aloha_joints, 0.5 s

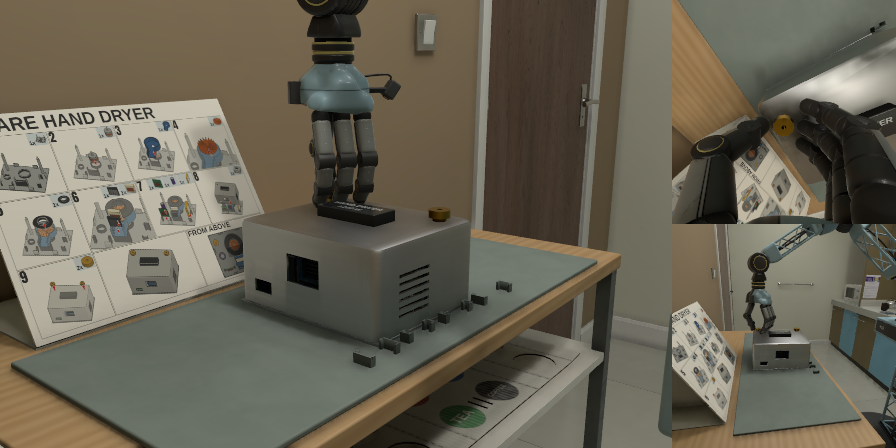R joints 28 42 37 92 -28 56 -139, 779 -44 149, 0 0 -100, -92 40 0, 36, tips 0 -31 176, 30 29 178, 0 28 178, -30 29 178. Torso joints 521. Camera 13 625 339, 73 -64 -24, -66 -75 -1
[0.495, 0.726, 0.640, 1.605, -0.496, 0.973, -2.425, 0.24, 0.000, -0.031, 0.176, 0.030, 0.029, 0.178, 0.000, 0.028, 0.178, -0.030, 0.029, 0.178, 0.521]

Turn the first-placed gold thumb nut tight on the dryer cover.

[0.512, 0.737, 0.665, 1.604, -0.519, 0.983, -2.533, 0.19, 0.000, -0.026, 0.176, 0.030, 0.025, 0.178, 0.000, 0.024, 0.178, -0.030, 0.025, 0.178, 0.521]
